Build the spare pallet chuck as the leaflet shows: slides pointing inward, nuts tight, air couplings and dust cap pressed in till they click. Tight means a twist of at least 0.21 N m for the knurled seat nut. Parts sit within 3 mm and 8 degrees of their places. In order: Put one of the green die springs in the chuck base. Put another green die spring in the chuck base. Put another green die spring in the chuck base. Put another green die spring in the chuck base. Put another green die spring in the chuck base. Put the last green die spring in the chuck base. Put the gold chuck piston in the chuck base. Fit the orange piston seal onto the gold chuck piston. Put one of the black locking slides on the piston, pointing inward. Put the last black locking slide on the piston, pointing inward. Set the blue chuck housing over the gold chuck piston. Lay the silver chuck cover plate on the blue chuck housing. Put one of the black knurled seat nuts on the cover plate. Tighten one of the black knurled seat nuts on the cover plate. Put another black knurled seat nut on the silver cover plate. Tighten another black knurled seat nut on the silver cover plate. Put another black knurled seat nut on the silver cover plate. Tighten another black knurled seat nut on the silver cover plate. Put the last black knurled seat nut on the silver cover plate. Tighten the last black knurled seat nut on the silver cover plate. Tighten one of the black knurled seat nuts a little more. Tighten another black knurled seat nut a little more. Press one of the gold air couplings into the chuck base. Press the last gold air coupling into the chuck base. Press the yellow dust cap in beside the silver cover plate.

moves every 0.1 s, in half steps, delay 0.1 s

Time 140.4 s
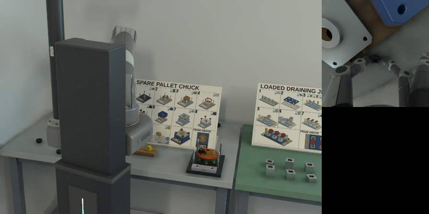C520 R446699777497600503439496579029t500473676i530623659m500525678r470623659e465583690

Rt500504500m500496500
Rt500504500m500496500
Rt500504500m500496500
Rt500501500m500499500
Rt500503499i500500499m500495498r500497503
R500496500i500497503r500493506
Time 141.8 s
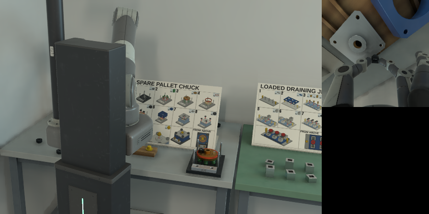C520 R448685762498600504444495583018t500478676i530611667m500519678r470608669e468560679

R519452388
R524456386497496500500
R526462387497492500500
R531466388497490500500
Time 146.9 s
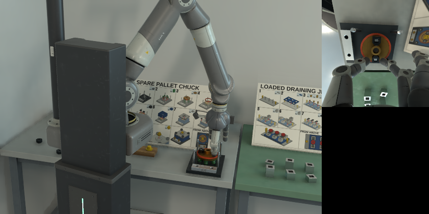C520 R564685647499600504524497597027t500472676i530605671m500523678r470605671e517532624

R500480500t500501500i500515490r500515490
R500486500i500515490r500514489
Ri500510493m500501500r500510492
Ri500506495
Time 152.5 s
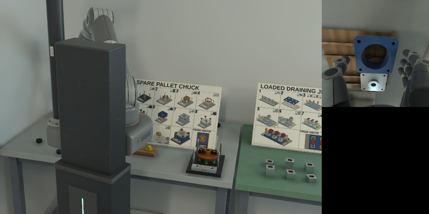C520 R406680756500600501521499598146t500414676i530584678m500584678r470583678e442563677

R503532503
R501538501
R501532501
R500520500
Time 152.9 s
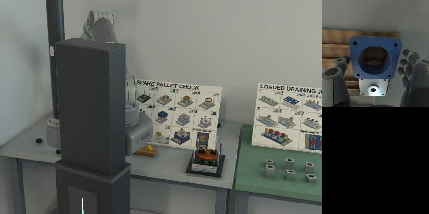C520 R407687757500600501522499598146t500414676i530584678m500584678r470583678e442566679

hold
R500502500
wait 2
Rt500504500i500496500m500496500r500495500
Rt500505500i500495500m500495500
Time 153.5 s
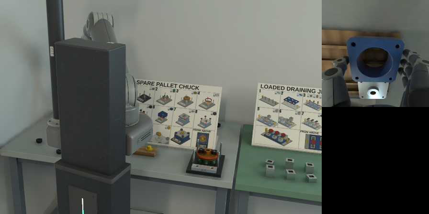C520 R407689757500600502522499598146t500415676i530584678m500584678r470583678e442567680

Ri500495500m500495500r500495500
Rt500503500i500495500m500495500r500495500
Ri500495500m500495500r500495500
Rt500502500i500495500m500495500r500495500
Rt500503499i500495500m500495500r500495500
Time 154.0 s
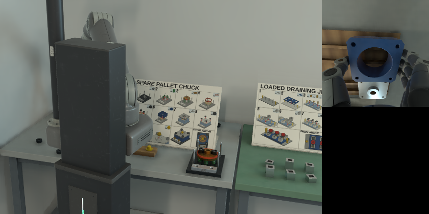C520 R407689757500600502522498598132t500420676i530575678m500575678r470575678e442567680

Rt500503499i500495500m500495500r500495500
Ri500495500m500495500r500499500
Rt500506502i500497501m500497501r500496501
Rt500522504i500490502m500490502r500489502
Rt500537503i500483502m500482502r500481502
R501498499t500541501i500479502m500479502r500478502
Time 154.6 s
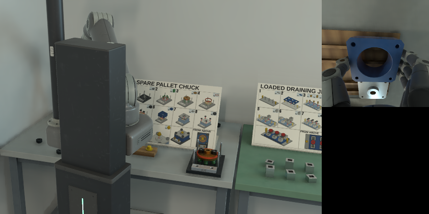C520 R407689757500600501522499598124t500424677i530571678m500572678r470572678e442567680

R501488499t500541500i500477501m500477501r500476501
R504476496500498500500
R515462481500492500500
R530450462501486501500
R550442436500478500500
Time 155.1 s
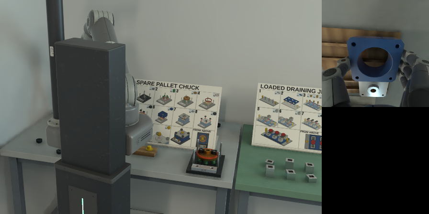C520 R408686755500600501519499598123t500425677i530571678m500571678r470571678e443564678

R563446418500470500500
R568454408500466500500
R570460404497466500500
R571460406496466498500
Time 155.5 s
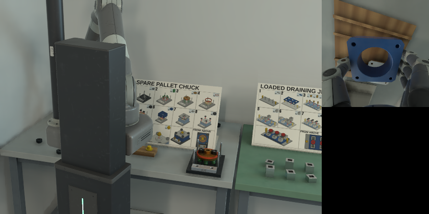C520 R420677738499600502498497600123t500425677i530571678m500571678r470571678e453545667

R572460407499466499500
R574460406499466499500
R577462406496466498500
R578466410496466498500
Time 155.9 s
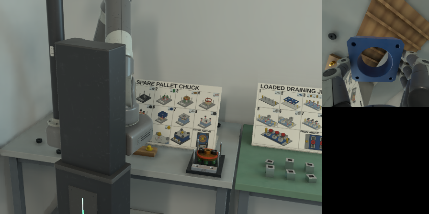C520 R436670717499600503471497596123t500425677i530571678m500571678r470571678e464531652

R580468413497468500500
R585472415497468500500
R591474419499470499500
R597480428499472499500
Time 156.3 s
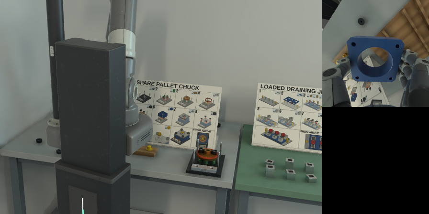C520 R453665698499600502447498585123t500425677i530571678m500571678r470571678e472521634

R601484435496474498500
R607488443496476498500
R610492448499476499500
R611494450499478499500
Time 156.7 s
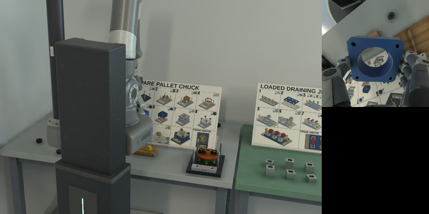C520 R475663683499600501430498572123t500424677i530571678m500571678r470571678e475517619

R613496451499478499500
R613496454499478499500
R614496456499478499500
R615498454499478499500
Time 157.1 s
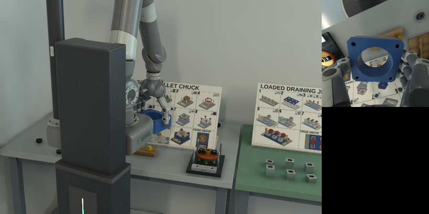C520 R499663672498600501418498558123t500424677i530571678m500571678r470571678e479516614

R615498454499480499500
R613500454497480497500
R613502454499478496500
R612506457500478497500
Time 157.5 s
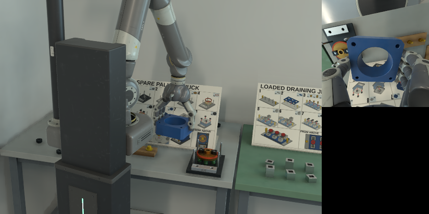C520 R524665661498600501410498543123t500424677i530571678m500571678r470571678e487517614

R611510458499480499500
R598514462499484499500
R581514470500486497500
R555508480500490497500
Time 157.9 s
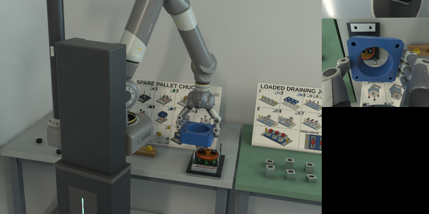C520 R548669651498600500404498528123t500424677i530571678m500571678r470571678e500521615

R533502489
R514498498500498497500
R503494500
hold
